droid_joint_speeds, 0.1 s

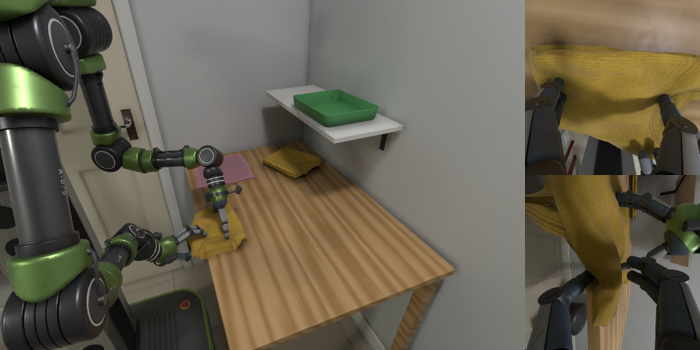R joints -85 -38 106 -37 -58 82, 275 -49 804, 91 33 -26, 25 9 97, 39, tips 0 -28 145, 12 28 146, -12 28 146. L joints -25 -11 106 36 -78 112, 364 20 803, 0 0 -100, 0 -100 0, 126, tips 0 75 145, 12 -74 147, -12 -74 147. Torso joints 669. Base. Camera 269 -746 1457, 27 81 -52, 94 -33 -3

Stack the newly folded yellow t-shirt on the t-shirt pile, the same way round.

[0.07, -0.02, 0.07, 0.11, -0.01, -0.13, 0.75, 0.000, 0.014, 0.000, 0.000, -0.012, 0.000, 0.000, -0.012, 0.000, -0.02, -0.03, 0.03, 0.00, 0.01, 0.01, 0.00, 0.000, 0.000, 0.000, 0.000, 0.000, 0.000, 0.000, 0.000, 0.000, 0.000, 0.000, 0.000, 0.00]
